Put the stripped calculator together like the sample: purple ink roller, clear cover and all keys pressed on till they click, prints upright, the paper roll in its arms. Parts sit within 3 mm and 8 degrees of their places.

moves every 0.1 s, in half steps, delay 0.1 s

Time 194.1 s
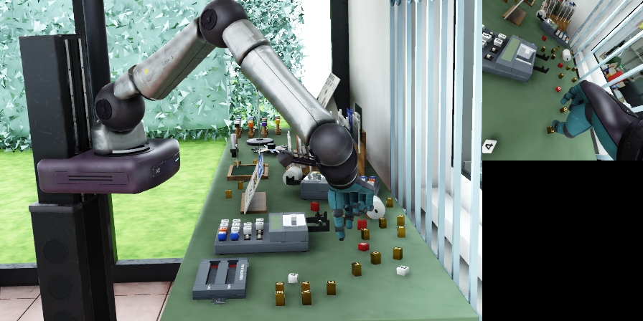C512 R551605558503600508546491588024t515519624i515574625m506544574r490540566l479539560e492502577

R623550458506546492500
R589548470504534492500
R554542481502522494500
R526528491
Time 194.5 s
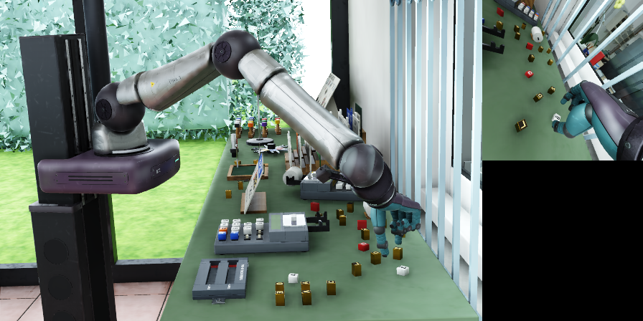C512 R571613551509599511566486573024t515519624i515574625m506544574r490540566l479539560e497517573

R508516496
hold
hold
hold
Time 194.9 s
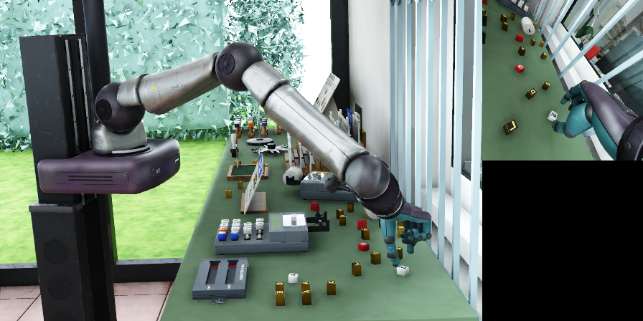C512 R575616550511599511570485570024t515519624i515574625m506544574r490540566l479539560e498522572

hold
R498514500t500506500i500495500
R498526500
R498536500i500495500
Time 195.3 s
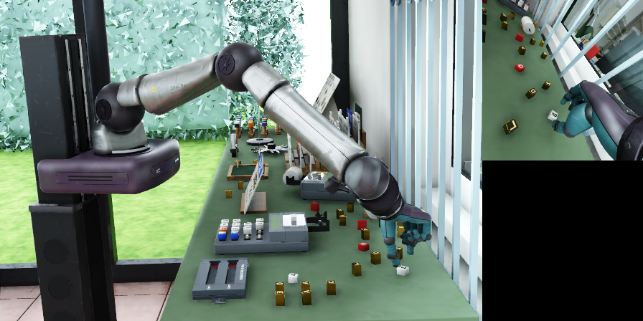C512 R575618550511599511570485570019t515523624i515571626m506544574r490540566l479539560e498523572

R500532500t500504500i500494500
R498524502t500504500
Rt500504500i500494500
Rt500504500i500494500
